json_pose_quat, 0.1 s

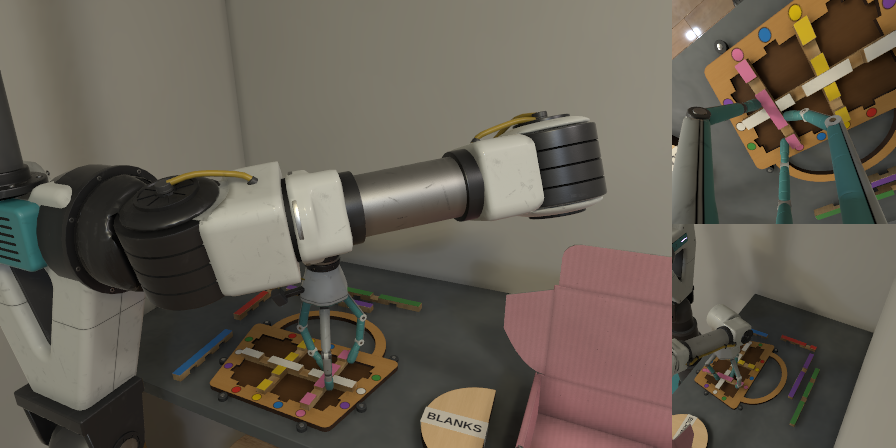R 337 -182 21, 0 0 -100, 89 46 0, 50, tips 0 -45 199, 5 3 199, -38 23 199. Camera -295 -553 583, 82 44 -37, 46 -89 -5
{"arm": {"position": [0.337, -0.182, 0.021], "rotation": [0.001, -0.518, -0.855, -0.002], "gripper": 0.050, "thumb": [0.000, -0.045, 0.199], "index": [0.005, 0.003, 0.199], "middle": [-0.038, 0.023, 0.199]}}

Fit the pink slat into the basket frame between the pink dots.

{"arm": {"position": [0.337, -0.182, 0.018], "gripper": 0.035, "thumb": [0.000, -0.043, 0.199], "index": [-0.004, -0.001, 0.196], "middle": [-0.031, 0.023, 0.199]}}
